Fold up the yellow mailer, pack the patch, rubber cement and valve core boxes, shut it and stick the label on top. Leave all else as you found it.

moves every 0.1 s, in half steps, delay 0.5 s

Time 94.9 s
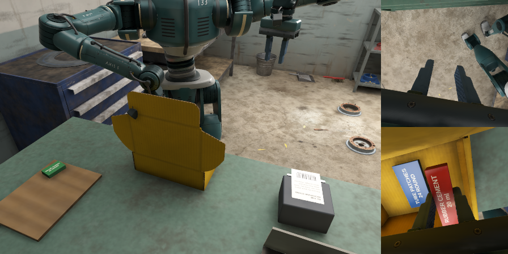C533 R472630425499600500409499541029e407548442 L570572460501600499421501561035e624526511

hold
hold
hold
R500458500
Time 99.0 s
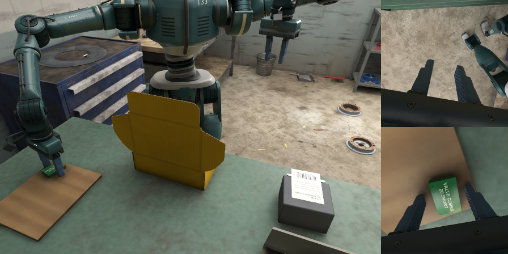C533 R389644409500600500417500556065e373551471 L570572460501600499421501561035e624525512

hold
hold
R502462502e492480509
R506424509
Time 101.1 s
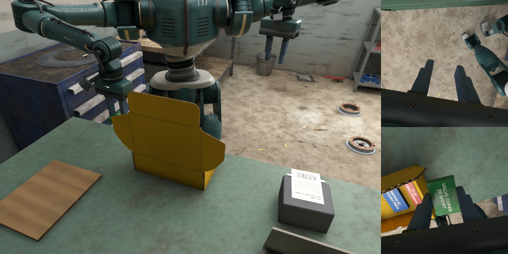C533 R449608430500600500412500548039e383536459 L570572460501600499421501561035e624526511

R611530460500494500500
R600544444500496498500
R586552432498496498500e594538481
R569550435e584534489
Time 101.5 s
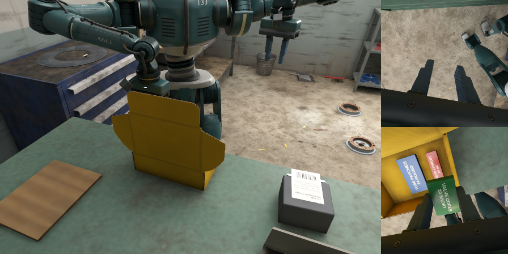C533 R476609429500600500411500545039e406535444 L570572460501600499421501561035e624526511

R553542444498498500500
R528524465498498500500
R507508485
hold
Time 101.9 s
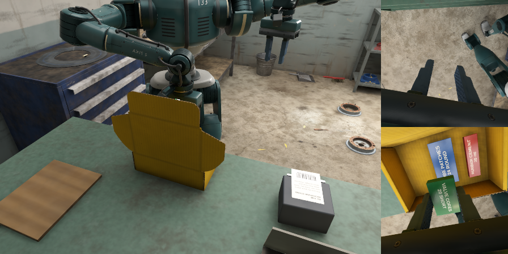C533 R497617419500600501409499542039e429542437 L570572460501600499421501561035e624526511

hold
hold
hold
R498500498
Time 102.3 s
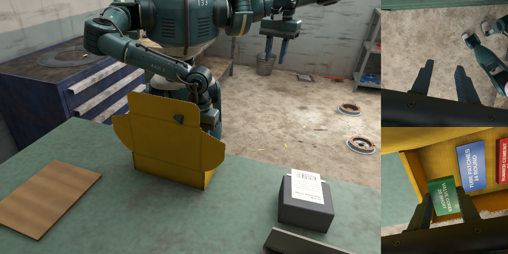C533 R505623411500600500409500541039e439547436 L570572460501600499421501561035e624526511

hold
hold
hold
R500504500
R500508500
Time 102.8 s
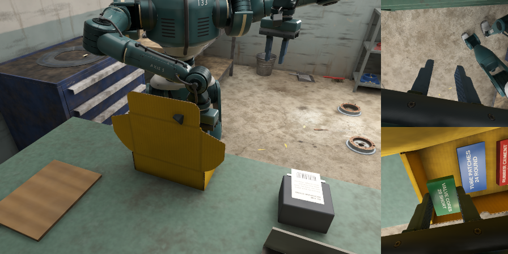C533 R504623411500600500409500540039e438547436 L570572460501600499421501561035e624526511

R500510500
R502514500
R502528502
R502544502
R500568500
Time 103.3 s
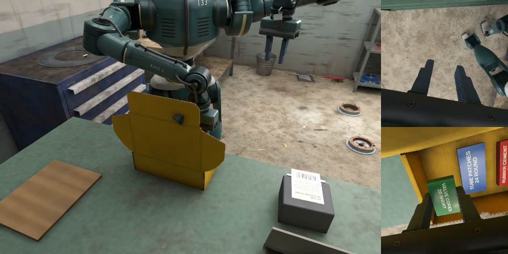C533 R504623411500600500409500541039e439547436 L570572460501600499421501561035e624526512

R500584500e517546506
R500578500e515540507
R500554500500500500512e511530506
R500528500e505518503
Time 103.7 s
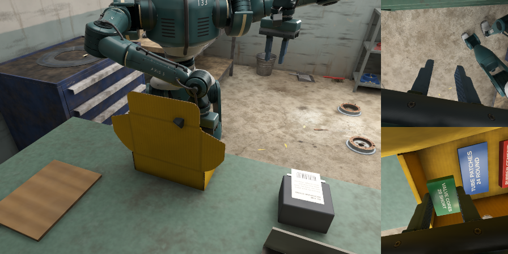C533 R504628411500600500409500541039e440551436 L570572460501600499421501561035e624526512

Re502504500
hold
R500500500
hold
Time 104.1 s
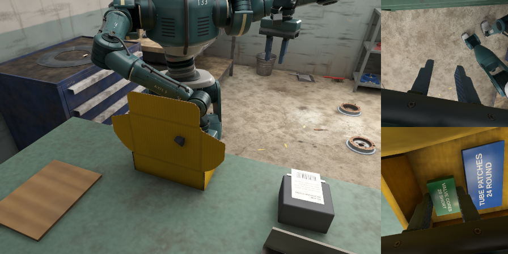C533 R504644411500600500409499541039e443559438 L570572460501600499421501561035e624526511

hold
hold
hold
hold
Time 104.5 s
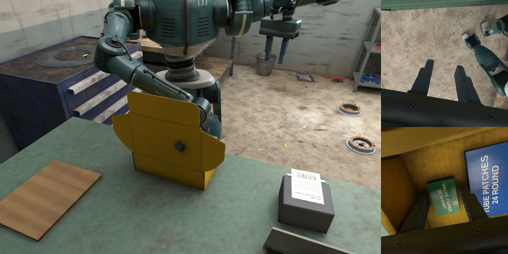C533 R504646411499600500409499541051e443560438 L570572460501600499421501561035e624526512

R502500500
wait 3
R500456502
R500412502
R494386501500498500500e471432492
R487386505500492500500e464428494
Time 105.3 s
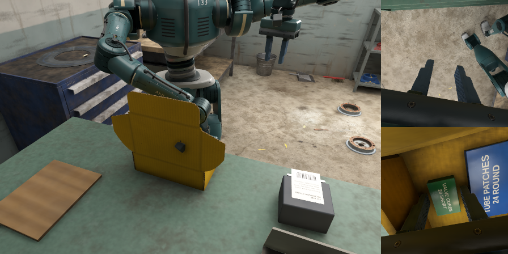C533 R504646411499600500409499541051e443560438 L570572460501600499421501561035e624526511

R457398518500476500500e436434501
R428414532502462500500e410446508
R406424539502452500500e396450517
R399430542502446500500
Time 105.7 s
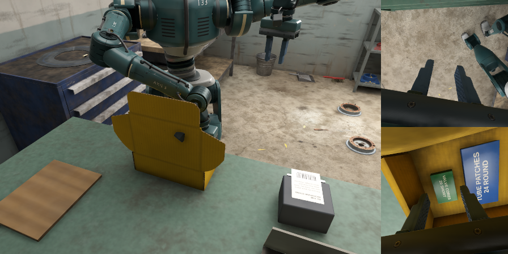C533 R504631411500600500408500540051e440551436 L570572460501600499421501561035e624526512

R396432545502444502500
R398430546502446502500
R398430546502446500500
R398430546502446500500
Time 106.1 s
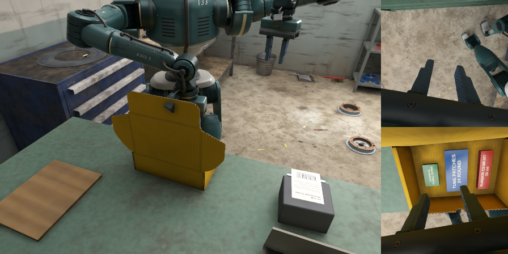C533 R491611417501600500401501517051e423539438 L570572460501600499421501561035e624526512

R399430544502446502500e405480572
R397430543502444502500e407488580
R401434544502446502500e417496583
R405436541502450502500
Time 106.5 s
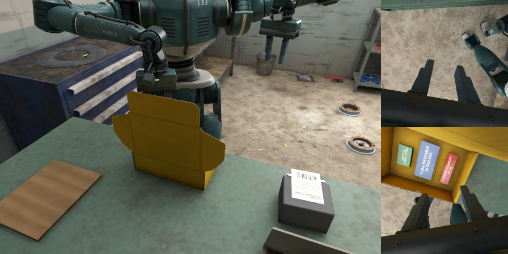C533 R470596427501600500403501477051e399532448 L570572460501600499421501561035e624526512

R419444536502456500500
R435456529502464500500
R462474516502480502500
R487492505502492502500
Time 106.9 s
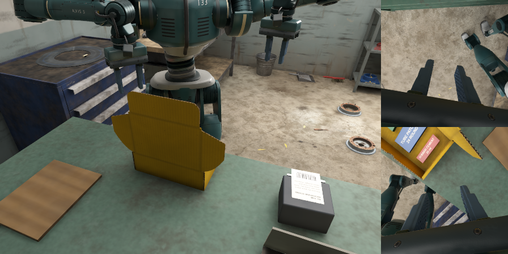C533 R449582437501600500420500441051e380530464 L570572460501600499421501561035e624526512

hold
hold
R498500500 B500501499
B500503494
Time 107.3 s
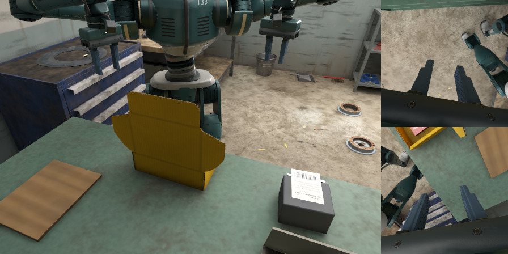C533 R436572443501600500437501422051e371532477 L569572460501600499421501561035e624526512

B500509485
B501515475
B501521465
B502526455
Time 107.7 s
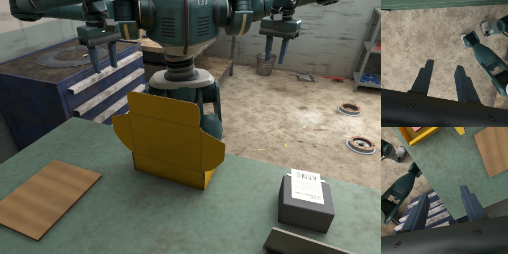C533 R435572443500600500438501422051e371532477 L570572460501600499421501561035e624526511

B502530448
B503533443
B503535440
B503536439
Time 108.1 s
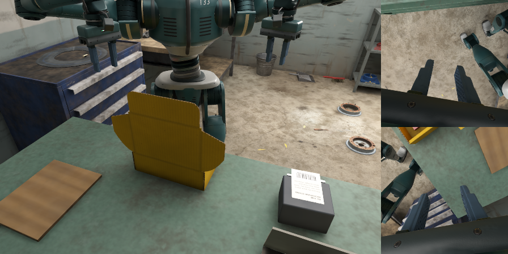C533 R435572448501600500432501426051e373532485 L570572456501600499425501567035e628526503

B503535439
B503533441
B502531446
B501527453
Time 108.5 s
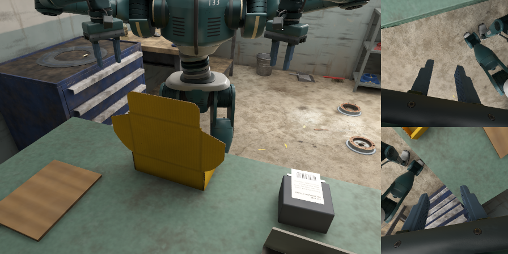C533 R435572459501600500421501438051e380532506 L570572444501600499437501578035e635526481

B501522461
B501517470
B501511481
B500505492
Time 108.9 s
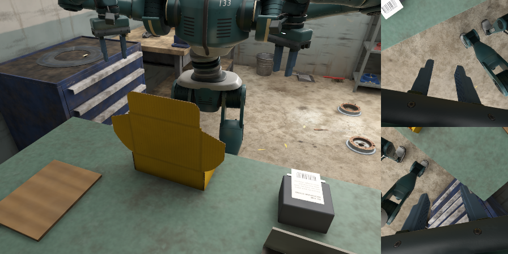C533 R438572470501600500412501453051e392532526 L568572432500600499452501588035e638526457

hold
hold
R500500500
hold
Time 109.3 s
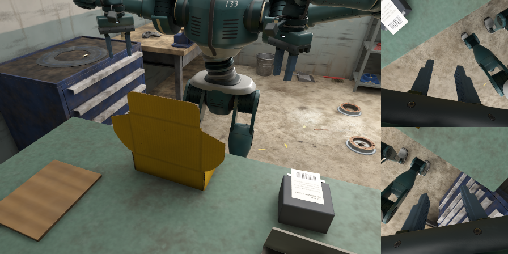C533 R440572476500600500408500461051e399532536 L566572426500600499460501592035e638526445

hold
hold
R502510460497486497500 L474516468501514515500
R507522418495470493496 L448534436502530531505
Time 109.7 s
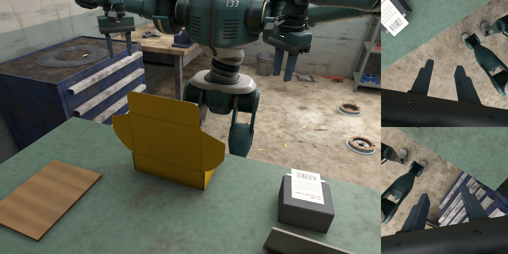C533 R440572476501600500408501462051e399532536 L566572426500600499460501592035e638526445

R509532389494460491500 L433548412501540543500
R509534379492456490500 L424552404500544549500
R512534376490454490500e522502408 L420552403497546551500e469524463
R511534371490452492493e528504406 L421552401497546551500e455526454
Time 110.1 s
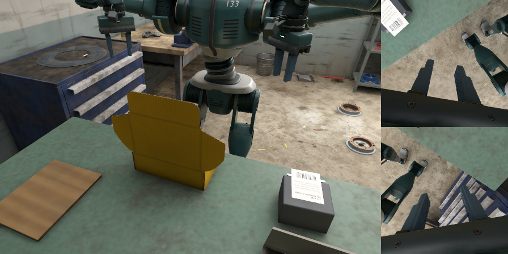C533 R440573473501600499409501458051e400532534 L564573424496600499464500593035e638526444

R511536370490452492500e534514405 L423550402499546551500e442538445
R512534376490454490500e538522408 L426548405500544549500e427554441
R511530390492460490500e540522418 L434544416499540545500e419556448
R508524414493468492500e538518435 L446534435498532536500
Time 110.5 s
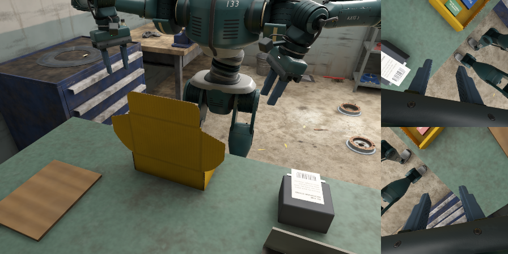C533 R442580449509599496426504433047e402532516 L549584405465594507496491600040e634532438

R505514450495482497500 L469518463497518522500
R502504482496492499500 L486506487
hold
hold
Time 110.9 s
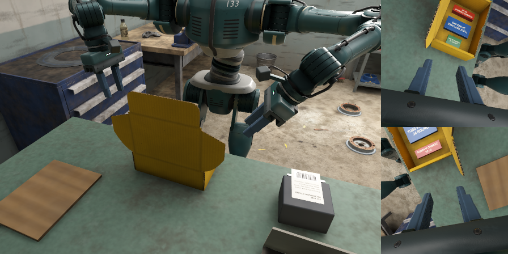C533 R444587423518598495452504412040e411536496 L533594386441577524531495595040e619541426

hold
hold
L502500500
hold
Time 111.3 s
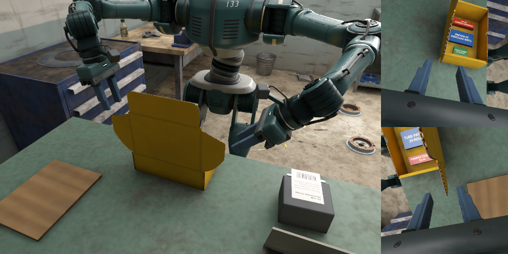C533 R444588417520598494460502408040e414537491 L529596381436571528539499592040e612546423

hold
hold
R499522494502502498497 L481514502504500499500
R500542490507502497490 L462528506509502498489
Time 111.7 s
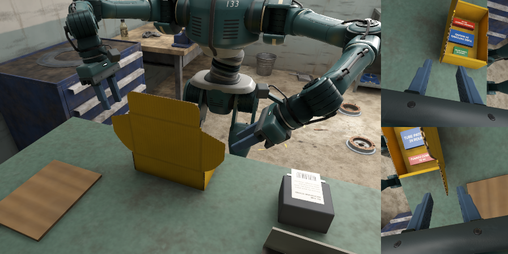C533 R444588417520598494460502408040e414537491 L529596381436571528539499592040e613546423

R502554490 L457538509
R507550495502500498494 L463538512502500498488
R510544500 L470534516
R508538500 L472528515
R504524499 L484518507
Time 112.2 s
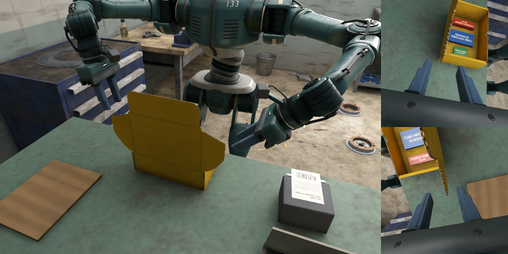C533 R444591416521598495460504409033e415539490 L527598382436571530539497592040e609547421

hold
hold
L500498500500500502476
hold
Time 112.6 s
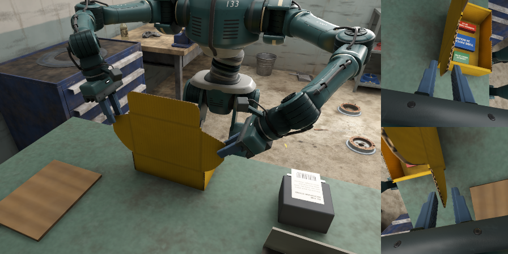C533 R446602415522598497459506409024e415544488 L518606385437571531540495592024e605551420

hold
R500500500
hold
hold
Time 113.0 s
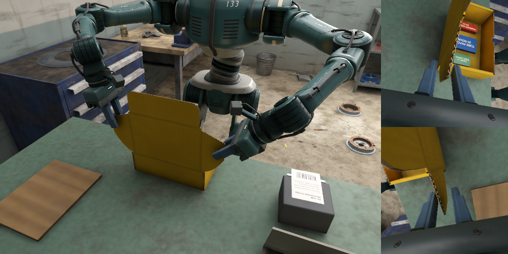C533 R446603415522598497459506409024e415544488 L518607385437571531539495592024e604551420

hold
hold
R500500500500500500476
hold
